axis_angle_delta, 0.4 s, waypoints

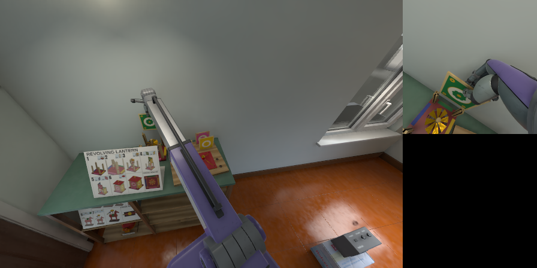R 925 -12 345, 8 18 -98, 95 -32 2, 1, tips 16 39 122, 23 55 121, 7 54 123, -8 29 71, -17 31 63. Base. Camera 28 125 860, 64 -42 -65, -55 -84 0

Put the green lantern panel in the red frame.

position: 0.6 0.9 -13.2; rotation: -0.90 0.32 -0.28 1.4; gripper: 0.0; thumb: -0.1 0.5 -0.1; index: 0.0 -0.2 -0.1; middle: 0.0 -0.2 -0.1; ring: 0.0 0.0 -0.1; little: 0.1 0.0 0.0
